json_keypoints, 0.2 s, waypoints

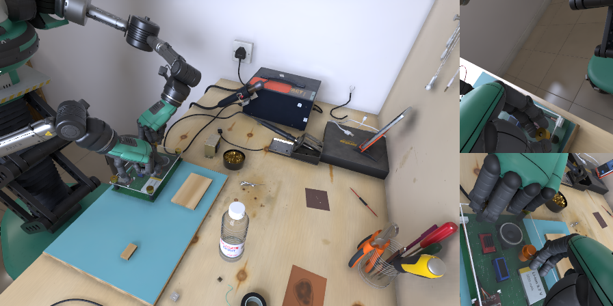R 548 -30 61, 1 -1 -100, 63 78 0, 47, tips 15 16 124, 24 78 125, 6 78 125, -10 41 65, -22 40 58. L 503 93 63, 1 -2 -100, 48 88 -1, 9, tips 16 -33 125, 24 -59 126, 6 -56 125, -10 -42 57, -22 -41 52. Base. Camera 926 -400 558, -27 72 -64, 91 41 7
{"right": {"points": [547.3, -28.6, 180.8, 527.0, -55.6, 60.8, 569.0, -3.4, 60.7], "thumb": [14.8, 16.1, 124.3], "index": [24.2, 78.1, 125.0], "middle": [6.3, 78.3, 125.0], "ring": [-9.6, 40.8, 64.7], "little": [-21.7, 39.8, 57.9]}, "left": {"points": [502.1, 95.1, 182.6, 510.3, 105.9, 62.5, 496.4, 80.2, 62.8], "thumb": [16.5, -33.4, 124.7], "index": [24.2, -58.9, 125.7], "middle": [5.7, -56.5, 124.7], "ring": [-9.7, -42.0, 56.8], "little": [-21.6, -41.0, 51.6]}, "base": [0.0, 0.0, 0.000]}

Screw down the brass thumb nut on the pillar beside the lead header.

{"right": {"points": [546.8, -29.5, 172.2, 526.0, -57.2, 52.4, 568.7, -4.0, 52.1], "thumb": [14.7, 15.2, 124.7], "index": [24.0, 78.6, 125.2], "middle": [6.3, 77.8, 125.0], "ring": [-9.6, 40.8, 64.8], "little": [-21.3, 39.8, 57.1]}, "left": {"points": [502.3, 95.0, 181.9, 511.3, 107.7, 61.9, 495.9, 79.2, 62.0], "thumb": [16.5, -31.9, 124.8], "index": [24.2, -61.2, 125.8], "middle": [5.7, -59.7, 124.7], "ring": [-9.7, -40.9, 57.6], "little": [-21.6, -39.9, 52.4]}}
